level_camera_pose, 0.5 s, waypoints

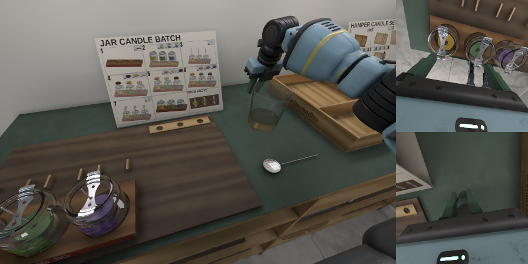R 212 307 578, -7 97 25, 96 0 28, 22. L -366 213 96, -1 100 0, 96 1 27, 108. Base. Head -16 42. Camera 405, 0 68 74, 100 0 0
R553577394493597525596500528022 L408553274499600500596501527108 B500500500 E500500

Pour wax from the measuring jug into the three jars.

R553566394492597524596501528000 E501500
